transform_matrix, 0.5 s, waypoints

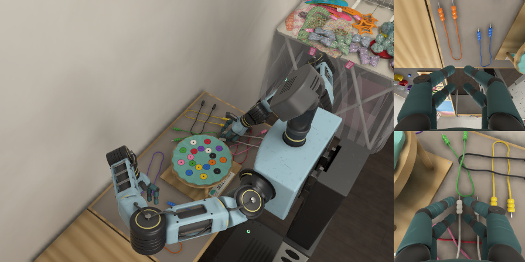R 392 -201 50, 51 25 -82, 44 -90 0, 14, tips 19 -15 131, 19 15 131, -19 15 131, -19 -15 131. L 379 319 211, -43 0 -90, 1 -100 0, 14, tips 19 15 131, 19 -15 131, -19 -15 131, -19 15 131. Base. Camera -92 681 1360, 36 -49 -79, -80 -60 0
right matrix: 0.739 0.436 0.514 0.392 0.357 -0.900 0.250 -0.201 0.572 -0.001 -0.820 0.050; gripper: 0.014; thumb: 0.019 -0.015 0.131; index: 0.019 0.015 0.131; middle: -0.019 0.015 0.131; ring: -0.019 -0.015 0.131
left matrix: 0.904 0.007 -0.427 0.379 0.006 -1.000 -0.003 0.319 -0.427 0.000 -0.904 0.211; gripper: 0.014; thumb: 0.019 0.015 0.131; index: 0.019 -0.015 0.131; middle: -0.019 -0.015 0.131; ring: -0.019 0.015 0.131
base: 0.000 0.000 0.000

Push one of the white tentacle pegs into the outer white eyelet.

right matrix: 0.739 0.435 0.515 0.392 0.355 -0.901 0.251 -0.200 0.573 -0.002 -0.820 0.038; gripper: 0.013
left matrix: 0.906 0.018 -0.422 0.379 0.014 -1.000 -0.012 0.320 -0.422 0.006 -0.906 0.211; gripper: 0.015; thumb: 0.019 0.016 0.131; ring: -0.019 0.016 0.131
